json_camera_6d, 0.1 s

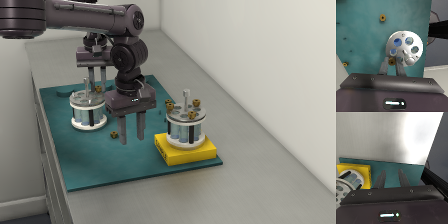R -87 59 1275, 0 90 44, -88 21 -43, 35. L -206 -74 1575, 0 90 44, -100 4 -8, 19. Base. Camera 748, 0 -90 -44
{"right": {"position": [-0.087, 0.059, 1.275], "rotation": [0.482, 0.390, -0.785, -0.876, 0.211, -0.433], "gripper": 0.035}, "left": {"position": [-0.206, -0.074, 1.575], "rotation": [0.093, 0.442, -0.892, -0.996, 0.042, -0.082], "gripper": 0.019}, "base": [0.000, 0.000, 0.000]}

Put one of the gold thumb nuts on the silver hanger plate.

{"right": {"position": [-0.086, 0.059, 1.275], "rotation": [0.482, 0.389, -0.785, -0.876, 0.211, -0.433], "gripper": 0.035}, "left": {"position": [-0.206, -0.072, 1.575], "rotation": [-0.353, 0.415, -0.838, -0.935, -0.156, 0.317], "gripper": 0.000}, "base": [0.000, 0.000, 0.000]}
